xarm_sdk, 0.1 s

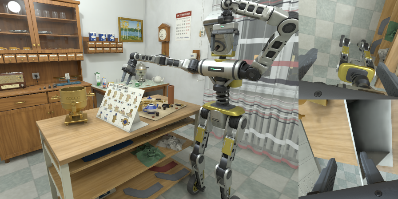R 523 -490 297, 49 6 -87, -86 -11 -50, 44. L 307 148 528, 0 0 -100, 0 -100 0, 110. Base. Camera 1202 652 524, -60 -75 -27, -78 63 -1
right.set_servo_cartesian([522.8, -489.6, 297.2, -150.1, 0.0, -82.5])
right.set_gripper_position(342)
left.set_servo_cartesian([307.4, 147.7, 528.0, -180.0, 0.0, 0.0])
left.set_gripper_position(850)
base.move(0.0, 0.0, 0.0)

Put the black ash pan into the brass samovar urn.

right.set_servo_cartesian([514.4, -490.4, 309.5, -152.3, 0.1, -68.5])
right.set_gripper_position(651)
left.set_servo_cartesian([307.4, 147.6, 528.0, -180.0, 0.0, 0.0])
base.move(0.1, 0.0, 0.0)
